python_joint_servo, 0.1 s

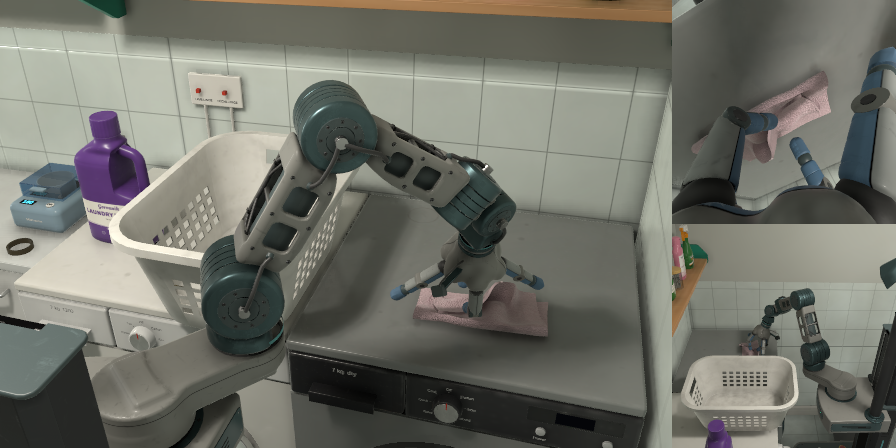R joints 39 23 24 109 -30 37 -62, 497 -382 63, 39 10 -91, 86 32 40, 30, tips 0 -24 157, 124 0 138, 0 25 157, -124 0 138. Torso joints 579. Camera -530 -492 811, 81 28 -51, 31 -95 -3
arm.servo_j([0.677, 0.402, 0.419, 1.907, -0.518, 0.645, -1.078])
arm.gripper.move(0.030)
arm.move_thumb(0.000, -0.024, 0.157)
arm.move_index(0.124, 0.000, 0.138)
arm.move_middle(0.000, 0.025, 0.157)
arm.move_ring(-0.124, 0.000, 0.138)
torso.move(0.579)

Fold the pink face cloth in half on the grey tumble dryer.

arm.servo_j([0.716, 0.367, 0.493, 1.804, -0.574, 0.710, -1.164])
arm.move_thumb(0.000, -0.024, 0.158)
arm.move_index(0.124, 0.000, 0.139)
